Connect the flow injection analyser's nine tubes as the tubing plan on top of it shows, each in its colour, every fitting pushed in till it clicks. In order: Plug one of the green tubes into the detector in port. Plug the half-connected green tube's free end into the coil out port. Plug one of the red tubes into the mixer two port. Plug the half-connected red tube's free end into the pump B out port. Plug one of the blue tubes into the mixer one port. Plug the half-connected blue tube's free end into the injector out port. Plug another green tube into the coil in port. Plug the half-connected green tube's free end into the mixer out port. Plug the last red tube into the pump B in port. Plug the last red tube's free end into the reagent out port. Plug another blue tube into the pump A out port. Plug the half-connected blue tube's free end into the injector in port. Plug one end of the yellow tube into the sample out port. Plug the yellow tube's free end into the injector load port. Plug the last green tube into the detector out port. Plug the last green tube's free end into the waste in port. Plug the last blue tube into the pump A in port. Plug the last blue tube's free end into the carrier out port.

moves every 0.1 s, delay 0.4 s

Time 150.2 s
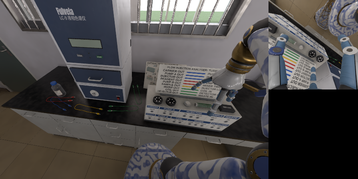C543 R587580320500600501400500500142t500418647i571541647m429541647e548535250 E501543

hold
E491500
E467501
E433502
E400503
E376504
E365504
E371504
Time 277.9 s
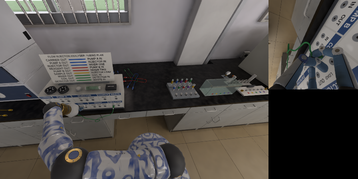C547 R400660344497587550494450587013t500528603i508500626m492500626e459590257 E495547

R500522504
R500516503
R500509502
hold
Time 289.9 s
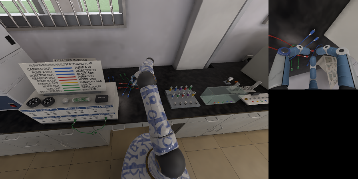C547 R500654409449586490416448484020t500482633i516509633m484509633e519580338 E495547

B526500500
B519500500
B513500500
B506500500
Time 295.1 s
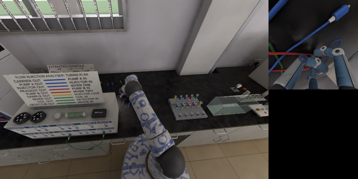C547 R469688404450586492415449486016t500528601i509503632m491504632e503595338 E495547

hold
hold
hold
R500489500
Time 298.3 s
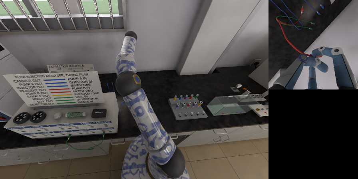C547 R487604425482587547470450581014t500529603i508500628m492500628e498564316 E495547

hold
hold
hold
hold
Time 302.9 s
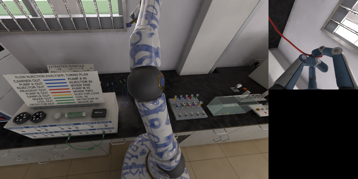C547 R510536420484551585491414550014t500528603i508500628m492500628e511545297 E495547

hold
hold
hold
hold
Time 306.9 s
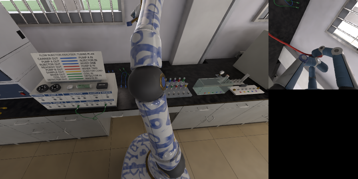C547 R511535420484550585491413549013t500528603i508500628m492500628e511544296 E495547

hold
hold
hold
hold
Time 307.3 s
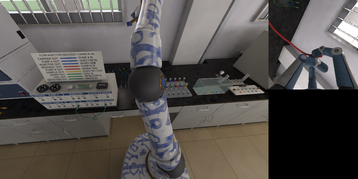C547 R511535420484550585491413549014t500529603i508500628m492500628e511544296 E495547

hold
hold
hold
hold
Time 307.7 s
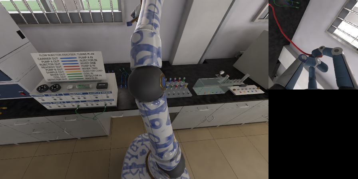C547 R511535420484550585491413549013t500528603i508500628m492500628e511544296 E495547

hold
hold
hold
hold
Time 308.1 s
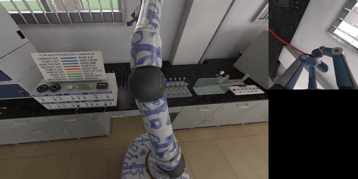C547 R511535420484550585491413549014t500529603i508500628m492500628e511544296 E495547

hold
hold
hold
hold
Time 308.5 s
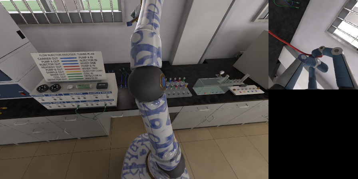C547 R511535420484550585491413549014t500529603i508500628m492500628e511544296 E495547

hold
hold
hold
hold
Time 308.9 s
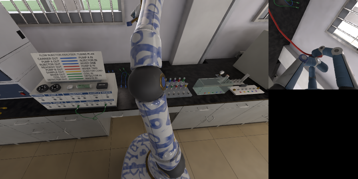C547 R511535420484550585491413549013t500528603i508500628m492500628e511544296 E495547

hold
hold
hold
hold
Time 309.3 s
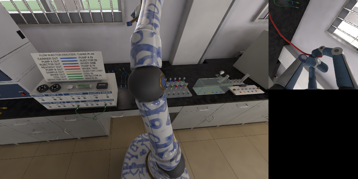C547 R511535420484550585491413549014t500529603i508500628m492500628e511544296 E495547

hold
hold
hold
hold
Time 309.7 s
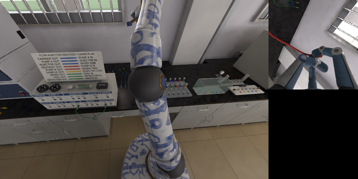C547 R511535420484550585491413549013t500528603i508500628m492500628e511544296 E495547

hold
hold
hold
hold
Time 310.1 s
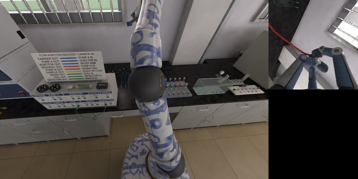C547 R511535420484550585491413549014t500529603i508500628m492500628e511544296 E495547

hold
hold
hold
hold
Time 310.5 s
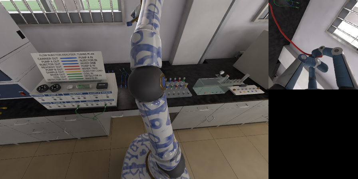C547 R511535420484550585491413549014t500529603i508500628m492500628e511544296 E495547

hold
R498512503497500500500
R497524507495500499500
R496532510493500499500
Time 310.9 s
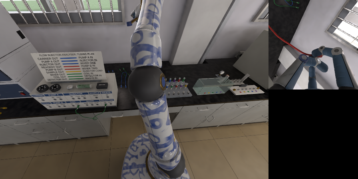C547 R511535420484550585491413549013t500528603i508500628m492500628e511544296 E495547

R495533508492499499500
R494531502492498498500
R493527495492498498500
R491521486492498498500
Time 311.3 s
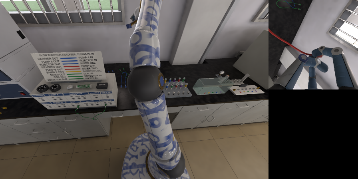C547 R510541421485553583490415552014t500529603i508500628m492500628e511545298 E495547

R490517478493498498500e493496485
R490514471493497498500e494493478
R489512467492496498500e497492476
R489511465492496498500e499491475
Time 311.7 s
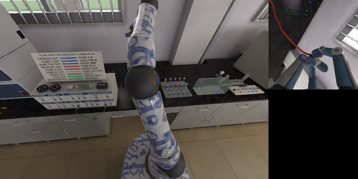C547 R508553423484562577487421560013t500528603i508500628m492500628e509547300 E495547

R489511465492496498500
R488511465492496498500
R488512466492496498500
R488513467492497498500
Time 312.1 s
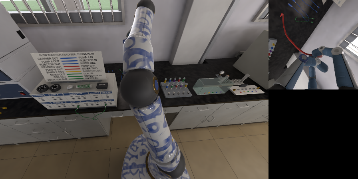C547 R503561411483570569482429568014t500529603i508500628m492500628e507544292 E495547

R487514469492497498500
R486516471493497498500e497499482
R485519473494497498500
R483521474494496498500
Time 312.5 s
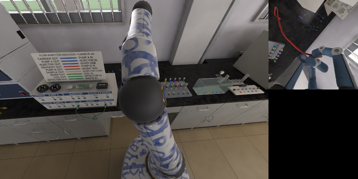C547 R498567396481578560476437574014t500529603i508500628m492500628e508541280 E495547

R483522475494497498500
R483523476495497497500
R482524476495497497500
R482523476495497498500
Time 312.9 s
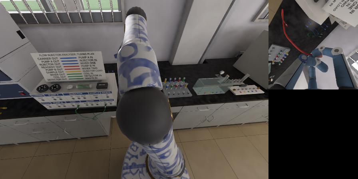C547 R492574383481583552471445578013t500528603i508500628m492500628e508539271 E495547

R483523476494497498500
R483523476494497498500
R482523477495497498500
R483523477495497498500
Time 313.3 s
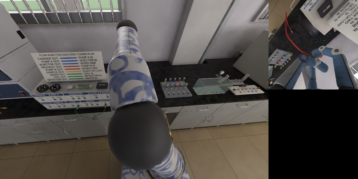C547 R484584373482587545465451580014t500529603i508500628m492500628e506540265 E495547

R483523476495497498500
R484522478495497498500e492505490
R486518482496497499500e492505492
R492511489e496502496
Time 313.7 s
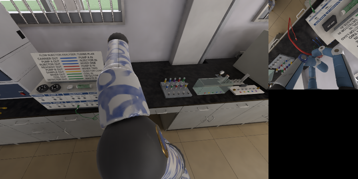C547 R477594362482591538460458582013t500528603i508500628m492500628e503542259 E495547

Re499500499
R500500499499500500500
hold
hold
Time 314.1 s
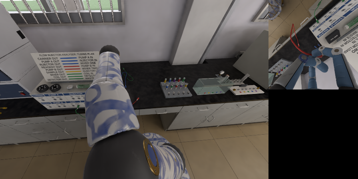C547 R471603354484593532456464582014t500529603i508500628m492500628e499544254 E495547

hold
R492509499501502500500
R482519498502503500500
R476524497502504501500
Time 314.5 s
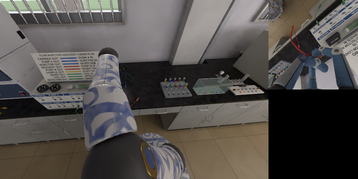C547 R469605352483594530455466583014t500529603i508500628m492500628e499544254 E495547

R476526496502505501500
R475527496502505501500
R474527496502504501500
R474527496503504502500
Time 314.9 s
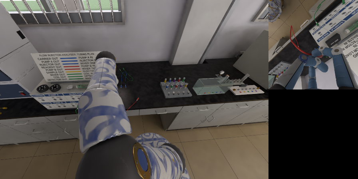C547 R465609351484594532457465583013t500528603i508500628m492500628e496546253 E495547

R475526496503505502500
R474526495502505501500
R473526496502505501500e478523494
R472526498503505501500
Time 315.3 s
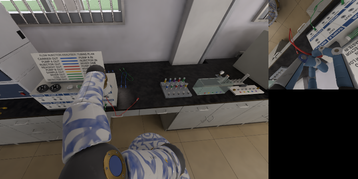C547 R454621350486593535463462585014t500529603i508500628m492500628e488552251 E495547

R472525500503506501500
R471524501503506501500
R471524501503507501500
R470523501503507502500
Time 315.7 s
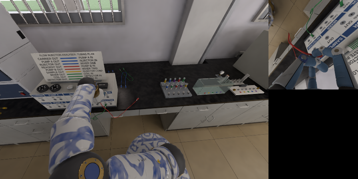C547 R443632348487591539471459586013t500528603i508500628m492500628e479560249 E495547

R470523501503507502500e481533501
R470523502503507501500e481535503
R470523502502507501500e483535505
R472521502502507501500e486532507
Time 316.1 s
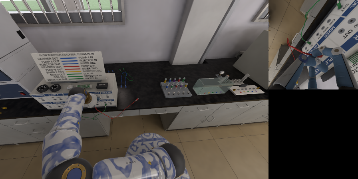C547 R432642348490590543478456587014t500529603i508500628m492500628e470572248 E495547

R477519502502506501500
R486511501
hold
hold
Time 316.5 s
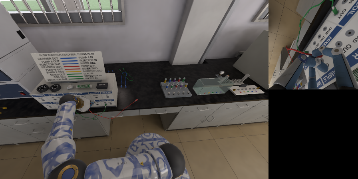C547 R419652349495588547488452587014t500529603i508500628m492500628e462587249 E495547

hold
hold
hold
hold
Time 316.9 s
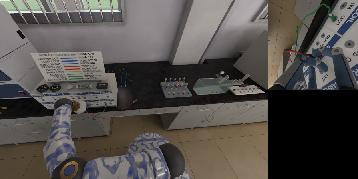C547 R411658349498587549495451587013t500528603i508500628m492500628e459594252 E495547

R500499500501500500500
hold
hold
hold
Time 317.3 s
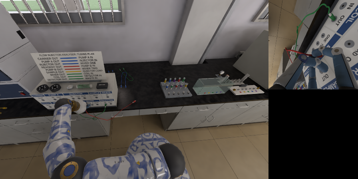C547 R411658349497587549495450587014t500529603i508500628m492500628e459594252 E495547

hold
hold
hold
hold
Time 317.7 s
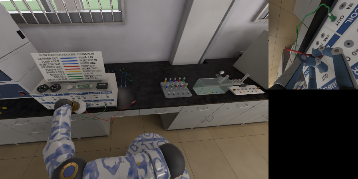C547 R411658349497586550495450586013t500528603i508500628m492500628e459594251 E495547

hold
R500508503499500500500
R500517507498500500500
R500524509498500500500
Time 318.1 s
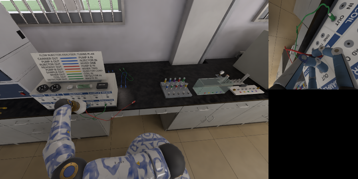C547 R411658349497586550495450586014t500529603i508500628m492500628e459594251 E495547

R500526509498501500500
R500526507
R500524506499500500500
R500519504
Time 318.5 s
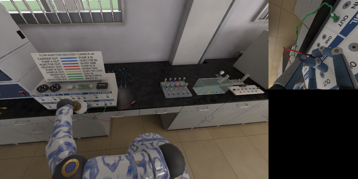C547 R411663351497587549495451587014t500529603i508500628m492500628e458596253 E495547

R500514503
R500507501
R500502500
R501500500500500501500
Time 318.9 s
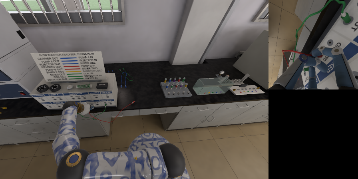C547 R411674354498588547495453588014t500529603i508500628m492500628e456601258 E495547

hold
R500499500
hold
R499499503e499504502
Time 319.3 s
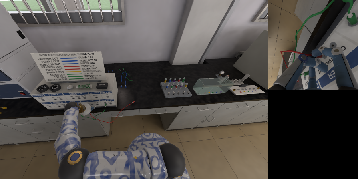C547 R411677355498588547495453588014t500529603i508500628m492500628e456602259 E495547

R499500505
R500501506
R502502506
R502501506
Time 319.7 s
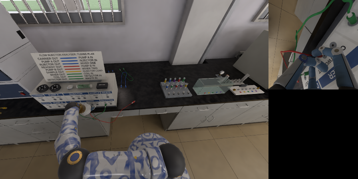C547 R411676355497588547495453588013t500528603i508500628m492500628e456602259 E495547

R502501505
R501500504
R500500505
R500500505
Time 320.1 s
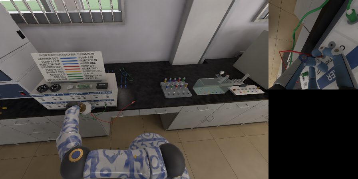C547 R411677357497588547495453588014t500529603i508500628m492500628e455603261 E495547

R500500505
R500500505
R501500506
hold
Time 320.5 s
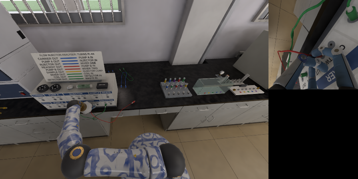C547 R411677359497588547495453588014t500529603i508499627m492499627e455604263 E495547

hold
hold
R501501507
R501501510
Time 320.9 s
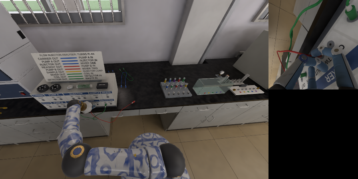C547 R411677360497588547495453588014t500529603i508498626m492498626e455604264 E495547

R501500513
R501500514
R501501514
R501502511
Rt500500499
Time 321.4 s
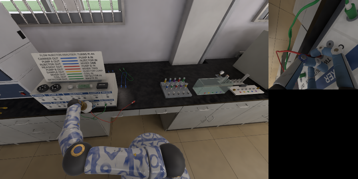C547 R411677361497588547495453588014t500529603i508497625m492497625e455604265 E495547

Rt500500498
R501500504
R500500499
R500500496
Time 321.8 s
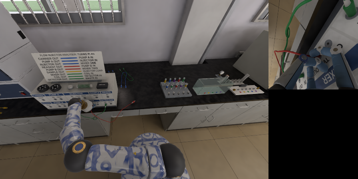C547 R411677363497588547495453588016t500528603i508494624m491494624e455604267 E495547

R501500495
R501500497
hold
R500500499
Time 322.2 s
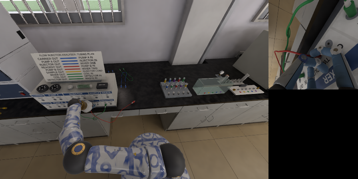C547 R411677361497588547495453588015t500528601i508496625m492496625e455604265 E495547

hold
hold
hold
hold
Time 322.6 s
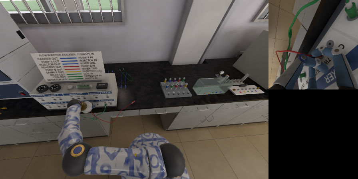C547 R411677360497588547495453588013t500528601i508500627m492500627e455603264 E495547

Ri506503507m495503507
Rt500500501i515509510m485509510
Ri514512509m486512509
Rt500500502i513511508m486515508
Rt500500501i499502504m499504505
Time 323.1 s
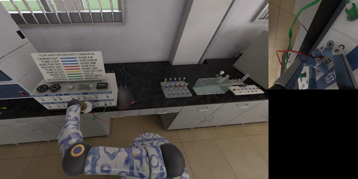C547 R411677360497588547495453588014t500528601i508501628m492501628e455603264 E495547

Ri493496503m507496503
Ri492495502m508494502
Ri495497502m507496502
Ri498500503m503499503
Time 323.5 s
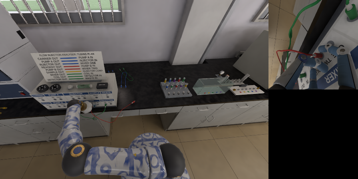C547 R411677360497588547495453588036t500529602i522511638m478512638e455603264 E495547

Ri501501504m500500504
hold
hold
R500493499
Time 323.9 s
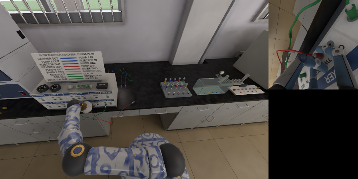C547 R411677360497588547495453588027t500529602i516508642m484509643e455603264 E495547

R500486497e501495495
R501481494e501493493
R501480492
R501479491
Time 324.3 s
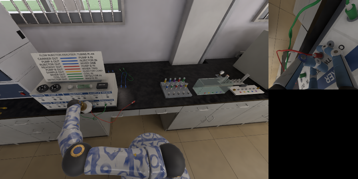C547 R411677360497588547495453588028t500529602i517509646m484509647e455603264 E495547

R501480490
R501487493
hold
hold
